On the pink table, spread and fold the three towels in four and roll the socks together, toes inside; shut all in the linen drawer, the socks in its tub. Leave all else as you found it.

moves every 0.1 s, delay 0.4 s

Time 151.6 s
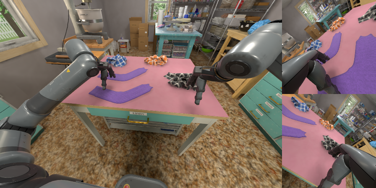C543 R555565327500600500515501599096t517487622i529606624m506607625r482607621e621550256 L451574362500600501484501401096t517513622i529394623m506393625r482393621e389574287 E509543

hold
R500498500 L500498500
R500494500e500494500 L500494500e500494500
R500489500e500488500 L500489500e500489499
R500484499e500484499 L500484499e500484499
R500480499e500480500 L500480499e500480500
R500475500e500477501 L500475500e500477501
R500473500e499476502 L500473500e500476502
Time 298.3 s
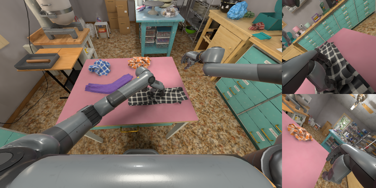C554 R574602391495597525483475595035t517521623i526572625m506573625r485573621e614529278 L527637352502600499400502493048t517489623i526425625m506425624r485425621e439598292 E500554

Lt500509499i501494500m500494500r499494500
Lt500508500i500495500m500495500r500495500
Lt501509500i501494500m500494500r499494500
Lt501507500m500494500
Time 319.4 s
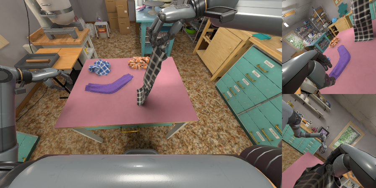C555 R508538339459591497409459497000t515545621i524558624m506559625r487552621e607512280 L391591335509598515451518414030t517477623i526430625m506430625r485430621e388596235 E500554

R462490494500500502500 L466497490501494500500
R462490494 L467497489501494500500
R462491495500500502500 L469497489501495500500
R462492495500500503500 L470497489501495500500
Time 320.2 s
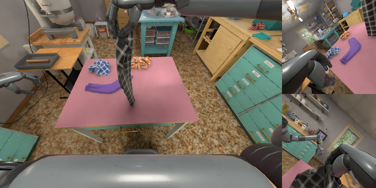C555 R475529334454589497411454497000t515545621i524558624m506559625r487552621e591506293 L360588326508598521467522408030t517477623i526430625m506430625r485430621e386593232 E500554

R461496495500500502500 L472498488501495500500
R462496495 L474499489501495501500
R465497495 L477500490501495501500
R470499496501501501500 L480499491501496500500
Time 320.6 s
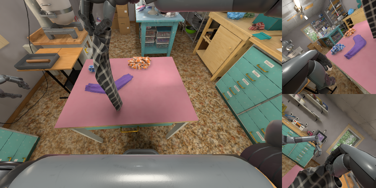C555 R458527331453588497412453497000t515545621i524558624m506559625r487552621e579503299 L347587321507597523475524406030t517477623i526430625m506430625r485430621e385591231 E500554

R478499497501501502500 L486499493
R486499498 L491500495500498500500
R494500499 L496500497
R499500500 L499499499
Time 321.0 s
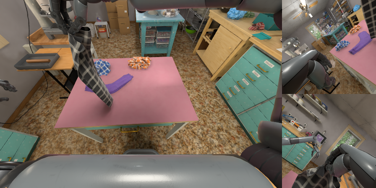C555 R441526329452588497413452497000t515545621i524558624m506559625r487552621e566501302 L336587316505597525482526405030t517477623i526430625m506430625r485430621e383590231 E500554

hold
hold
hold
hold
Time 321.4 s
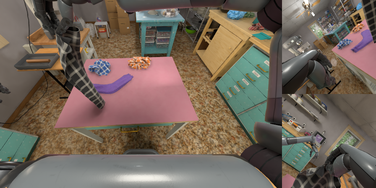C555 R436526329451587498413450497000t515545621i524558624m506559625r487552621e563502303 L332587315505597525484526405030t517477623i526430625m506430625r485430621e383589231 E500554

hold
hold
hold
hold
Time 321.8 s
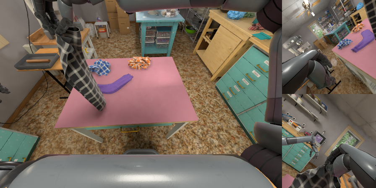C555 R436526329450587498413450497000t515545621i524558624m506559625r487552621e563502303 L332586315505597525484526405030t517477623i526430625m506430625r485430621e383589231 E500554

hold
hold
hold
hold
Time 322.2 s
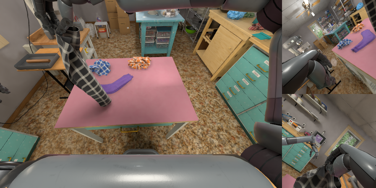C555 R436526329450587498413450497000t515545621i524558624m506559625r487552621e563502303 L332586315505597525484526405030t517477623i526430625m506430625r485430621e383589231 E500554

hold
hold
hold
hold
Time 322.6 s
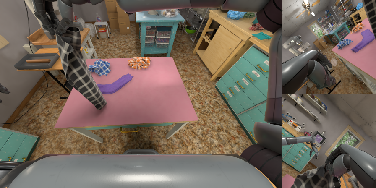C555 R436526329450587498413450497000t515545621i524558624m506559625r487552621e563502303 L332586315505597525484526405030t517477623i526430625m506430625r485430621e383589231 E500554

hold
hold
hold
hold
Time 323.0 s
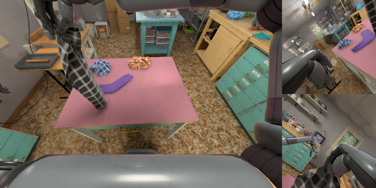C555 R436526329450587498413450497000t515545621i524558624m506559625r487552621e563502303 L332586315505597525484526405030t517477623i526430625m506430625r485430621e383589231 E500554

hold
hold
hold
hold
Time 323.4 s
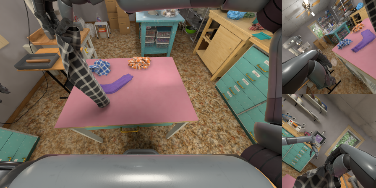C555 R436526329450587498413450497000t515545621i524558624m506559625r487552621e563502303 L332586315505597525484526405030t517477623i526430625m506430625r485430621e383589231 E500554

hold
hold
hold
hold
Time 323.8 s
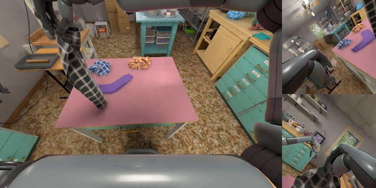C555 R436526329450587498413450497000t515545621i524558624m506559625r487552621e563502303 L332586315505597525484526405030t517477623i526430625m506430625r485430621e383589231 E500554

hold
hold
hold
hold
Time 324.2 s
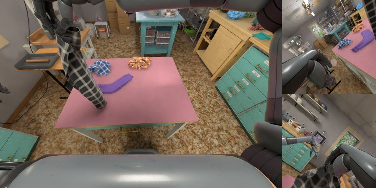C555 R436526329450587498413450497000t515545621i524558624m506559625r487552621e563502303 L332586315505597525484526405030t517477623i526430625m506430625r485430621e383589231 E500554

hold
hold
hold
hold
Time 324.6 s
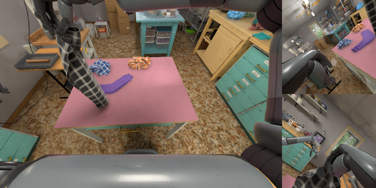C555 R436526329450587498413450497000t515545621i524558624m506559625r487552621e563502303 L332586315505597525484526405030t517477623i526430625m506430625r485430621e383589231 E500554

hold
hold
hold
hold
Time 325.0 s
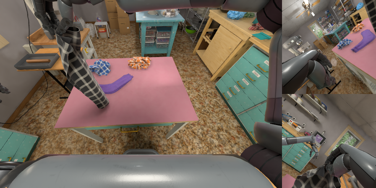C555 R436526329450587498413450497000t515545621i524558624m506559625r487552621e563502303 L332586315505597525484526405030t517477623i526430625m506430625r485430621e383589231 E500554

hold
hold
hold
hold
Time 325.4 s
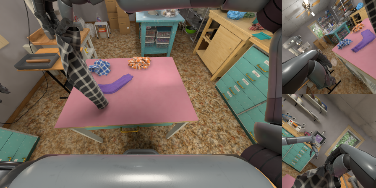C555 R436526329450587498413450497000t515545621i524558624m506559625r487552621e563502303 L332586315505597525484526405030t517477623i526430625m506430625r485430621e383589231 E500554

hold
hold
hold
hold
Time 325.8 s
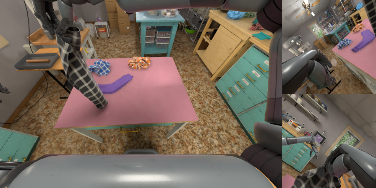C555 R436526329450587498413450497000t515545621i524558624m506559625r487552621e563502303 L332586315505597525484526405030t517477623i526430625m506430625r485430621e383589231 E500554

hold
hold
R504501500
R509504500
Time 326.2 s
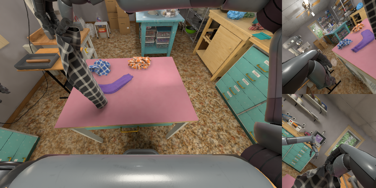C555 R436526329450587498413450497000t515545621i524558624m506559625r487552621e563502303 L332586315505597525484526405030t517477623i526430625m506430625r485430621e383589231 E500554

R514508501
R514512501
R503517500
R490519500500500501500
R481520498
R478518498500500502500
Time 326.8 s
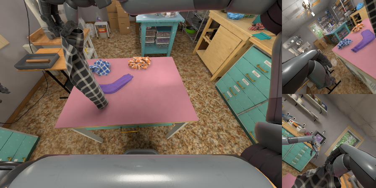C554 R440528329450587498413450497000t515545621i524558624m506559625r487552621e568504303 L332586315505597525484526405030t517477623i526430625m506430625r485430621e383589231 E500554

R479517499500500504500
R482517499500500505500
R483519499499500505500
R482519500500500506500
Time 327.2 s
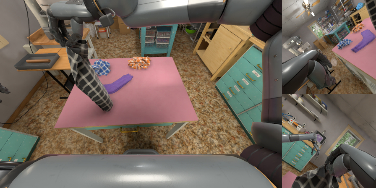C555 R435536329449586497414449497000t515545621i524558624m506559625r487552621e563509307 L332586315505597525484526405030t517477623i526430625m506430625r485430621e383589231 E500554

R481520500500500507500
R481520499500500508500
R482520499500500509500
R483520499500501509500
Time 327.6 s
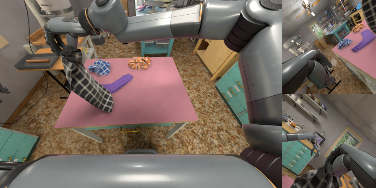C555 R426544328443582497418443497000t515545621i524558624m506559625r487552621e558520312 L332586315504597525484526405030t517477623i526430625m506430625r485430621e383589231 E500554

R482520499499501508500
R481520499500500506500
R481520498500500505500
R481520498500500504500
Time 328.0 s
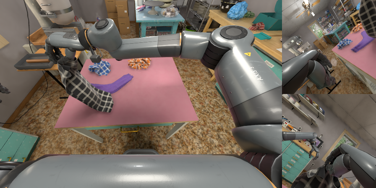C555 R417553328433575497425433497000t515545621i524558624m506559625r487552621e553539316 L332586315505597525484526405030t517477623i526430625m506430625r485430621e383589231 E500554

R482519499
R482519499
R481519499
R481519499
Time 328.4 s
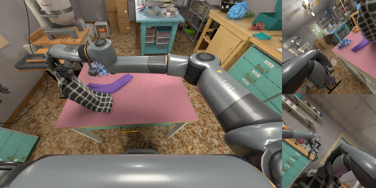C555 R409561328427568496432427498000t515545621i524558624m506559625r487552621e545555314 L332586315505597525484526405030t517477623i526430625m506430625r485430621e383589231 E500554

R481519498
R482519498
R482519499
R482518499
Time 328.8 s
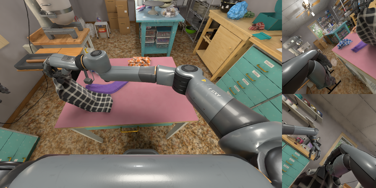C555 R400570328426567496433426498000t515545621i524558624m506559625r487552621e536562311 L332586315504597525484526405030t517477623i526430625m506430625r485430621e383589231 E500554

R482519499e479507489
R482518498e479505489
R483517499e480503488
R486514499e482502489
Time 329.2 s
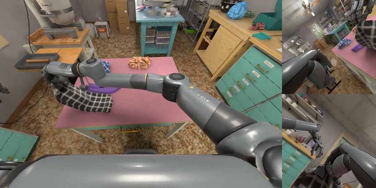C555 R392578327426567496433426498000t515545621i524558624m506559625r487552621e526567306 L332586315504597525484526405030t517477623i526430625m506430625r485430621e383589231 E500554

R490510499e487501491
R494508499e491501494
R497504500
hold
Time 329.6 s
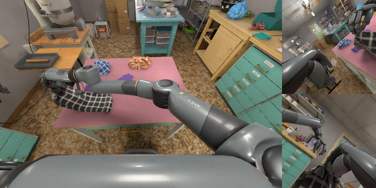C555 R384586327426567496433426498000t515545621i524558624m506559625r487552621e517568301 L332586315505597525484526405030t517477623i526430625m506430625r485430621e383589231 E500554

hold
hold
R504494500
R509488500500500499500
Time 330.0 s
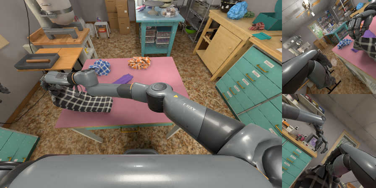C555 R381589327426567496433426498000t515545621i524558624m506559625r487552621e515569300 L332586315505597525484526405030t517477623i526430625m506430625r485430621e383589231 E500554

R514483501
R518479501500500498500
R521474501500500498500
R524472500500500497500
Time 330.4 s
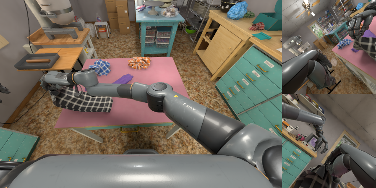C554 R382588327426567497433426498000t515545621i524558624m506559625r487552621e518568302 L332587315505597525484526405030t517477623i526430625m506430625r485430621e383589231 E500554

R525472500500500497500
R525472500500499497500
R525473500500499497500
R525473501500500497500
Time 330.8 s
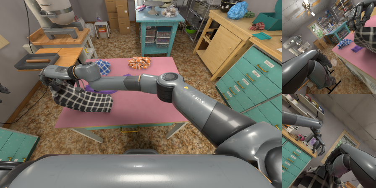C555 R391578327428570497430428498000t515545621i524558624m506559625r487552621e529559310 L332586315505597525484526405030t517477623i526430625m506430625r485430621e383589231 E500554

R526474501499500497500
R527474500499499497500
R527474500500499496500
R527474501500500496500
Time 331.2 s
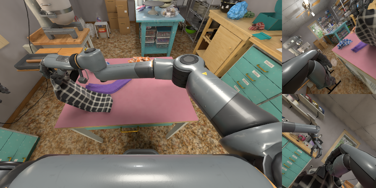C555 R402566327432573497427432498000t515545621i524558624m506559625r487552621e541545315 L332586315505597525484526405030t517477623i526430625m506430625r485430621e383589231 E500554

R527474500500500496500
R526474499500499496500
R526474500500499496500
R526473499500500496500
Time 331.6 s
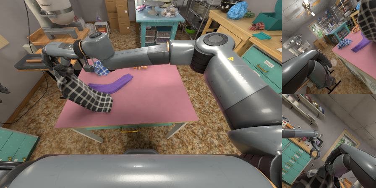C555 R414555327436577497423436498000t515545621i524558624m506559625r487552621e552529315 L332586315505597525484526405030t517477623i526430625m506430625r485430621e383589231 E500554

R526473499500500495500
R526474499500500495500
R528475499500500495500
R529477499500499495500
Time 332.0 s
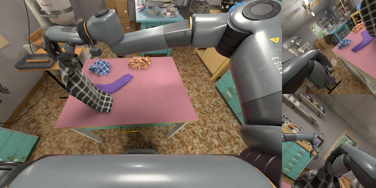C555 R426544327440580497420440497000t515545621i524558624m506559625r487552621e561514310 L332586315505597525484526405030t517477623i526430625m506430625r485430621e383589231 E500554

R530480499500499495500
R532483500500500495500
R534488500500500495500
R536493500500500495500
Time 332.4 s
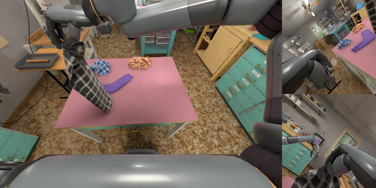C554 R438533327446584497416446498000t515545621i524558624m506559625r487552621e569501301 L332586315505597525484526405030t517477623i526430625m506430625r485430621e383589231 E500554

R536498500500500494500
R536499500500500495500
R536499500500499495500
R536500500500499495500
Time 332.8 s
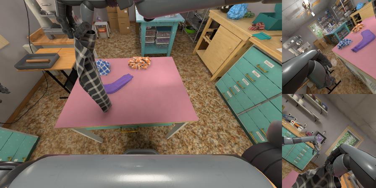C554 R453526326452588497412452497000t515545621i524558624m506559625r487552621e578494292 L332586315505597525484526405030t517477623i526430625m506430625r485430621e383589231 E500554

R533500500500500496500e516497483
R528500501500500497500
R521499500500500497500
R514500500
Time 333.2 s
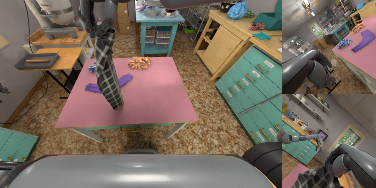C555 R469526326459591498409459497000t515545621i524558624m506559625r487552621e588493285 L332586315505597525484526405030t517477623i526430625m506430625r485430621e383589231 E500554

R507500500
hold
hold
hold
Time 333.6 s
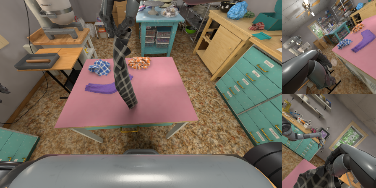C554 R481526326462593498407462497000t515545621i524558624m506559625r487552621e592493279 L332586315505597525484526405030t517477623i526430625m506430625r485430621e383589231 E500554

R497503500
R493508500
R489512500
R486514500
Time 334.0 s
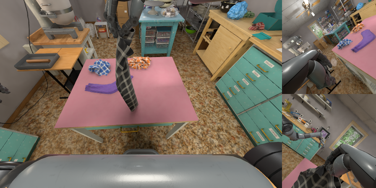C555 R482526326463593498407463497000t515545621i524558624m506559625r487552621e593493279 L332586315505597525484526405030t517477623i526430625m506430625r485430621e383589231 E500554

R481515500
R477513500
R475510499500500501500
R474508499500500502500
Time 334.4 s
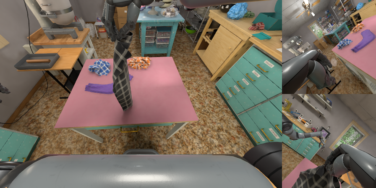C555 R478530326463593498407463497000t515545621i524558624m506559625r487552621e590493282 L332586315504597525484526405030t517477623i526430625m506430625r485430621e383589231 E500554

R474507500500500503500
R474507500500500504500
R474507499501500504500
R474507499501500504500
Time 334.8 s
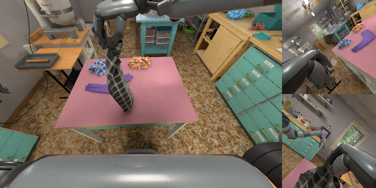C555 R468536326462593497407462497000t515545621i524558624m506559625r487552621e584494289 L332586315504597525484526405030t517477623i526430625m506430625r485430621e383589231 E500554

R474507500500500504500
R474508500500500503500
R474509500500500503500
R475510499500500504500
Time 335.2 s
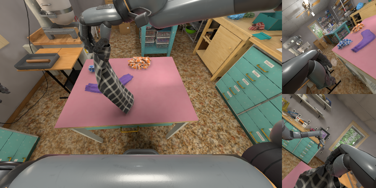C555 R456539326458591498409458497000t515545621i524558624m506559625r487552621e577497295 L332586315504597525484526405030t517477623i526430625m506430625r485430621e383589231 E500554

R476511499500501505500
R476512499500501505500
R476512500500500504500
R476512500500500504500
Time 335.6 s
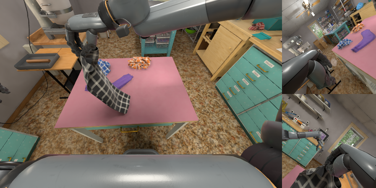C555 R444542326454589497412454497000t515545621i524558624m506559625r487552621e569503302 L332586315504597525484526405030t517477623i526430625m506430625r485430621e383589231 E500554

R478511500500500504500
R482510499500500504500
R487508499500500504500
R491505499
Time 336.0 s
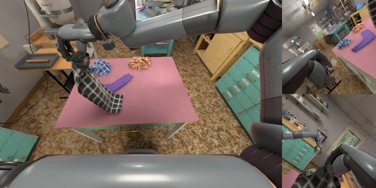C555 R433547326448585497415448497000t515545621i524558624m506559625r487552621e562511308 L332586315504597525484526405030t517477623i526430625m506430625r485430621e383589231 E500554

R496502500
hold
hold
hold
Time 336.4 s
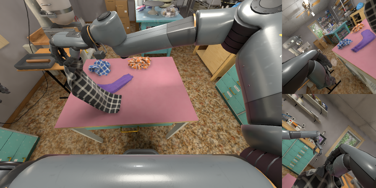C555 R425552326444583497418444497000t515545621i524558624m506559625r487552621e558518312 L332586315505597525484526405030t517477623i526430625m506430625r485430621e383589231 E500554

hold
hold
R500500500
R499500500500500501500
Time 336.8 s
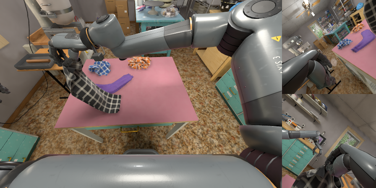C555 R425552326443582497418443497000t515545621i524558624m506559625r487552621e558519312 L332586315505597525484526405030t517477623i526430625m506430625r485430621e383589231 E500554

R495501500
R491502500500500502500
R485504500500500503500
R481507501500501504500
R479508500500501505500
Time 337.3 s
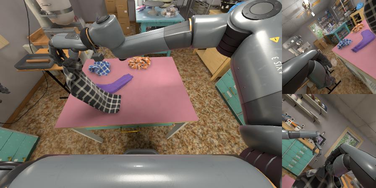C555 R424552326443582497418443497000t515545621i524558624m506559625r487552621e557520312 L332586315505597525484526405030t517477623i526430625m506430625r485430621e383589231 E500554

R478509500500500505500
R478510500500500505500
R478512500500500505500
R479514500500500504500
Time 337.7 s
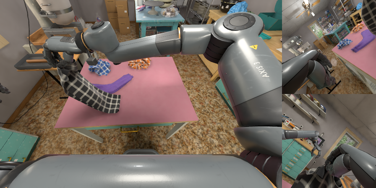C555 R416554326438578497422438498000t515545621i524558624m506559625r487552621e551528314 L332586315505597525484526405030t517477623i526430625m506430625r485430621e383589231 E500554

R480515500500500503500
R480516500500501503500
R481517500500501503500
R483517499500500503500
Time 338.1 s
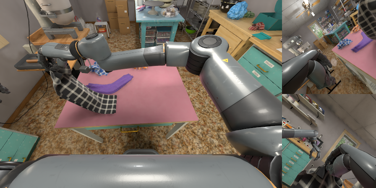C555 R405559326433574496426433497000t515545621i524558624m506559625r487552621e542540315 L332586315504597525484526405030t517477623i526430625m506430625r485430621e383589231 E500554

R484519499500500503500
R484520500500500503500
R485520500
R486521499500501502500
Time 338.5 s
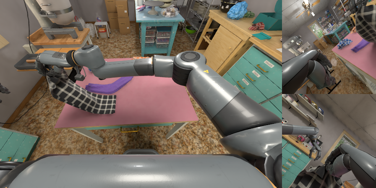C555 R397567326430571496429430498000t515545621i524558624m506559625r487552621e534550313 L332586315504597525484526405030t517477623i526430625m506430625r485430621e383589231 E500554

R487522499
R488522499500500501500e485513490
R489521499e486510490
R491520499501500501500e488509491
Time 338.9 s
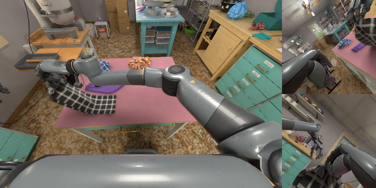C555 R390576326427569496431427498000t515545621i524558624m506559625r487552621e527560309 L332586315504597525484526405030t517477623i526430625m506430625r485430621e383589231 E500554

R493517500e489506493
R495512500e492504494
R497508500e495503496
R499504499e498501499
